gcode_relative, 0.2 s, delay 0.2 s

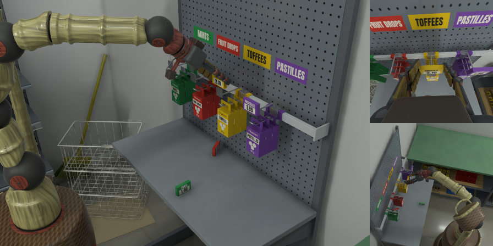R 659 158 418, 60 43 -67, 58 -82 0, 59. Base. Camera 604 -994 924, -4 86 -51, 100 3 -4

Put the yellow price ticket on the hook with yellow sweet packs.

G91 G1 X0.2 Y0.3 Z-12.0 A0.0 B0.0 C0.0 S53.4
